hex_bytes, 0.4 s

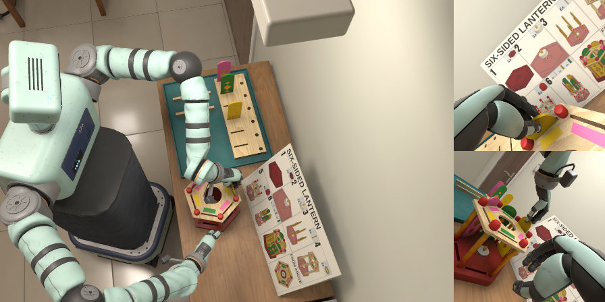R -32 1280 237, 16 94 29, 58 -32 75, 25, tips 13 21 104, 18 58 105, 3 59 105. L 37 1254 412, 2 100 -5, -94 0 -35, 0, tips 12 -33 105, 21 -45 105, 6 -46 105. Base. Camera 1439, 1 92 39, 100 -2 0

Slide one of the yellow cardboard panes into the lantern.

800800800800800800AF68008008008008008008008008008108037D48207AD802FFF80D7FA801800800800800800800800800800
